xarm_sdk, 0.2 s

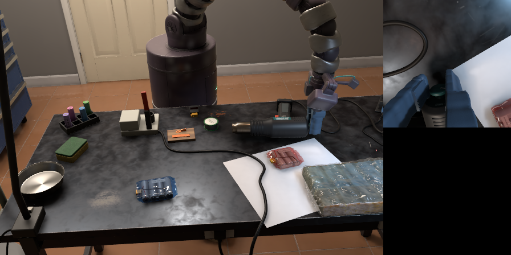R 591 -244 33, 0 -1 -100, 35 -94 1, 29. Camera 659 -1314 737, -36 75 -56, 91 40 -5
arm.set_servo_cartesian([590.9, -244.4, 33.2, 179.2, 0.0, 20.5])
arm.set_gripper_position(212)

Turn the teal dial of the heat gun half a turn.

arm.set_servo_cartesian([590.3, -244.5, 35.2, 173.1, 0.1, 20.5])
arm.set_gripper_position(189)
